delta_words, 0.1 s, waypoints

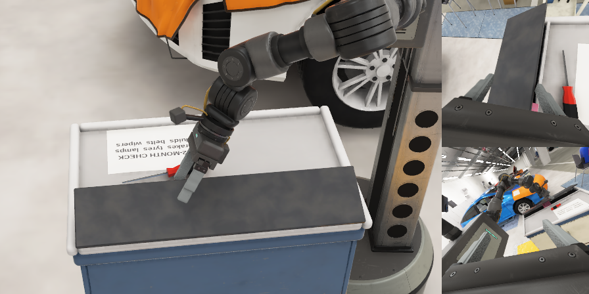R 35 745 1740, 31 17 -93, -89 38 -23, 110. L -59 1036 1045, -46 82 -35, -12 33 94, 88. Camera 2059, 1 67 75, 100 -2 0

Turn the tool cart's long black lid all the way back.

R near 3 tipaway 0 L right 3 up 36 near 23 tipnear 14 ccw 1 tipright 2 close 1
